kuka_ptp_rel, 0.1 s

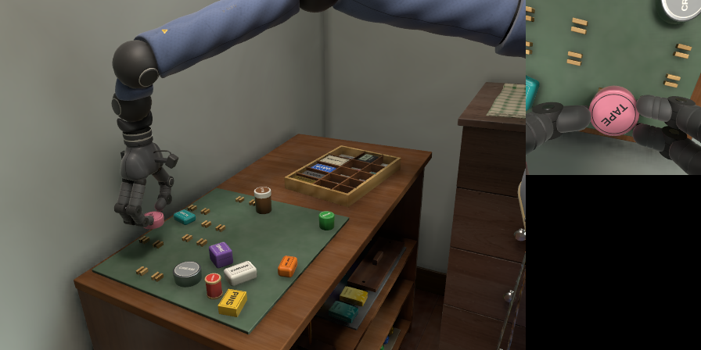R joints 107 -4 -122 60 -69 30 67, 928 131 98, 1 0 -100, 2 100 0, 40, tips 0 -33 159, 15 30 160, -15 30 161. Torso joints 586. Camera 321 902 597, 36 -84 -40, -93 -36 -7

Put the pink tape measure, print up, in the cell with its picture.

PTP_REL {A1 0.55, A2 3.45, A3 0.84, A4 5.04, A5 0.77, A6 -1.73, A7 4.16}
GRIP(25.3)
